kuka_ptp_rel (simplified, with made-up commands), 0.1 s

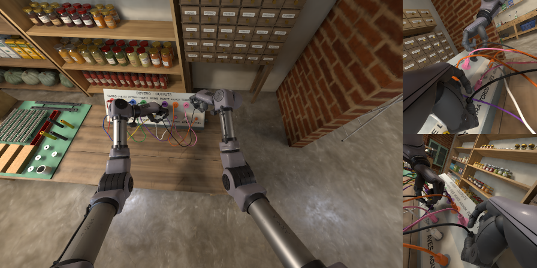R joints 44 -16 67 32 -72 -34, 682 28 959, 7 40 -91, 67 66 34, 9, tips 16 30 108, 22 62 109, 5 45 69, -11 40 62, -27 39 55. L joints 39 13 69 65 -83 -49, 642 207 911, 3 -41 -91, -57 74 -35, 9, tips 15 -30 108, 22 -63 109, 5 -43 75, -11 -40 66, -27 -38 60. Torso joints 444. Base. Head 0 63. Camera 223 0 1538, 45 0 -89, 0 -100 0

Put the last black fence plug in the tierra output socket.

R: GRIP(8.2)
R: SET_ring({ring_x 0.3, ring_y 0.1, ring_z 1.6})
R: SET_little({little_x 0.1, little_y -0.2, little_z 1.3})
L: SET_middle({middle_x 0.0, middle_y -0.5, middle_z -1.5})
